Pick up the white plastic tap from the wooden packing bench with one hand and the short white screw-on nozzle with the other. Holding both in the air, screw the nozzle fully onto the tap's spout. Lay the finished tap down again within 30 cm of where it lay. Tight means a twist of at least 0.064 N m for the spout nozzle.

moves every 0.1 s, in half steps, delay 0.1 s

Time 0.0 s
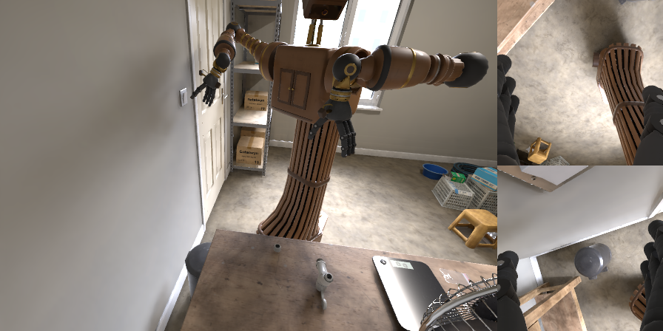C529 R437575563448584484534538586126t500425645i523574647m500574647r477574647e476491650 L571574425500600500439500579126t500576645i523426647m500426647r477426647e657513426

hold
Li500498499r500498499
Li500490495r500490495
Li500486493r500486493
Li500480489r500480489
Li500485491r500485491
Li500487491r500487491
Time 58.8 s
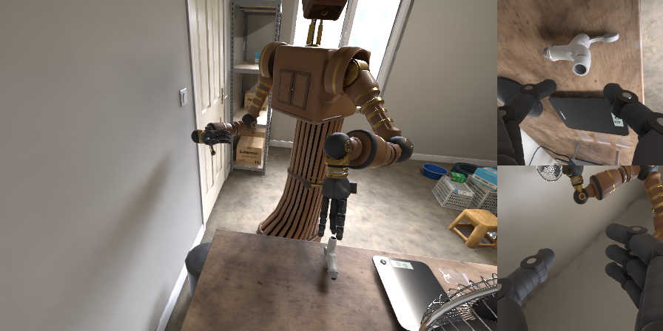C529 R474606497565476428574501567052t500464645i523534647m500534647r477534646e506611588 L571615375506590458553533578048t500533645i523402633m500468647r477399631e644580436

L508458525474520500500
L505470520482516501500
L501484512490510499500
L500494506496506500500i500496496
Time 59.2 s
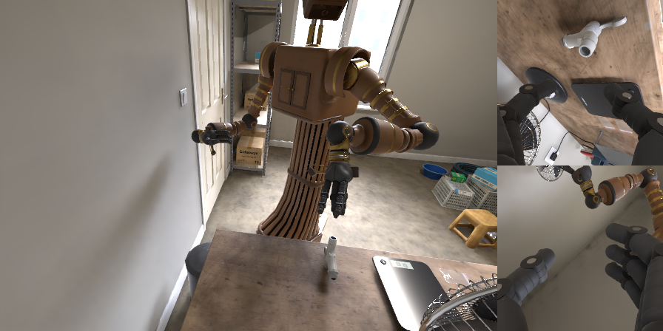C529 R474606497565476428574501567052t500464645i523534647m500534647r477534646e506611588 L572608380500583444562544565048t500534645i523402634m500468647r477399631e655566434

hold
L500500500500500500500
hold
hold
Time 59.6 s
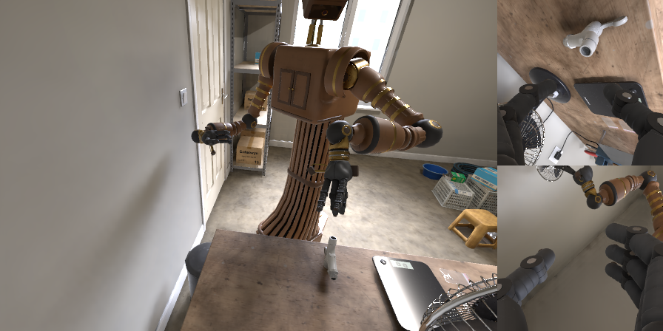C529 R474606497565476428574501567052t500464645i523534647m500534647r477534646e506611588 L572608380499583444562544564048t500534645i523403634m500468647r477399631e655565434

Li500496497
hold
hold
Li500496496
hold
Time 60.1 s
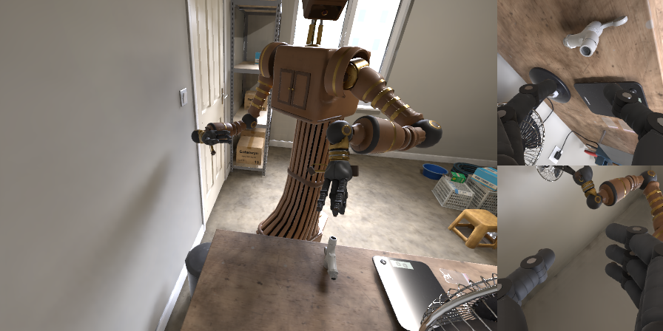C529 R474606497565476428574501567052t500464645i523534647m500534647r477534646e506611588 L572608380499583444562544564048t500534645i523401632m500468647r477399631e655565434

Li500496497
hold
hold
Li500499499
hold
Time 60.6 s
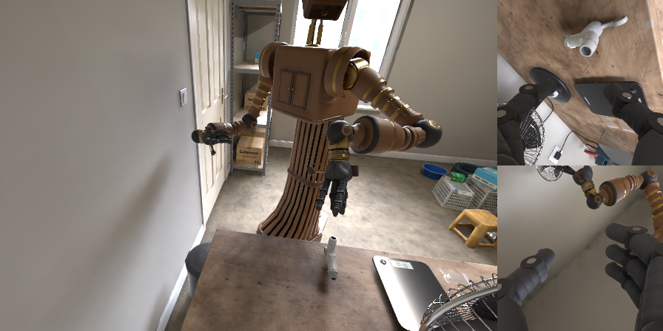C529 R474606497565476428574501567052t500464645i523534647m500534647r477534646e506611588 L572608380499583444562544564048t500534645i523397629m500468647r477399631e655565434

hold
hold
hold
hold
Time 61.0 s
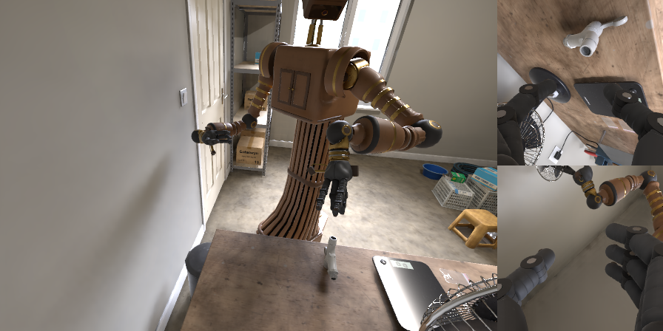C529 R474606497565476428574501567052t500464645i523534647m500534647r477534646e506611588 L572608380499583444562544564048t500534645i523397629m500468647r477399631e655565434

done
